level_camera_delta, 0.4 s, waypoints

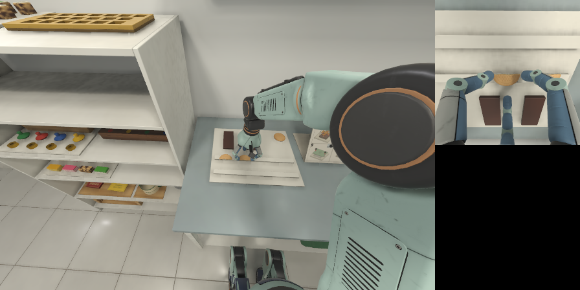R 124 526 387, 0 100 0, -84 0 54, 55, tips 0 -36 147, 31 18 147, -31 18 146. Base. Camera 1400, 0 76 64, 100 0 0

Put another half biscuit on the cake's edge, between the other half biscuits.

R503528498500500500499t500500500i499500500m500500500 B500500500
